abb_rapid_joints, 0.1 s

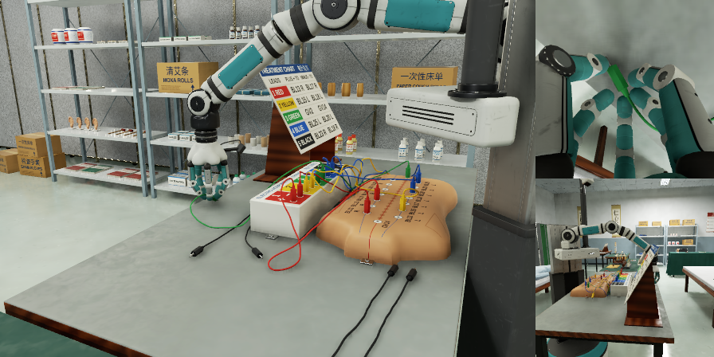R joints -52 73 54 -1 53 -79, 488 548 32, 1 -1 -100, -67 74 -2, 29, tips 0 -40 146, 19 -6 147, 8 11 147, -8 11 146, -19 -6 146. Torso joints 767. Base. Camera -649 753 395, 91 -30 -27, -32 -95 -1
MoveAbsJ [-52.3,73.0,54.4,-1.1,52.6,-79.3], vmax, fine, tool0;
g_MoveTo 28.9;
Set_thumb [0.0,-39.7,146.4];
Set_index [18.7,-6.3,146.9];
Set_middle [8.3,10.8,147.0];
Set_ring [-8.3,11.2,146.4];
Set_little [-19.4,-6.3,146.4];
Set_torso [766.6];
Set_base [0.0,0.0,0.0];

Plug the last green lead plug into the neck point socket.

MoveAbsJ [-52.2,72.9,54.5,-1.1,52.6,-79.4], vmax, fine, tool0;
g_MoveTo 9.1;
Set_thumb [0.0,-34.7,146.4];
Set_index [14.3,-4.6,146.8];
Set_middle [4.8,6.3,146.5];
Set_ring [-5.5,8.5,146.3];
Set_little [-14.8,-4.8,146.4];
Set_base [0.1,-0.1,0.0];
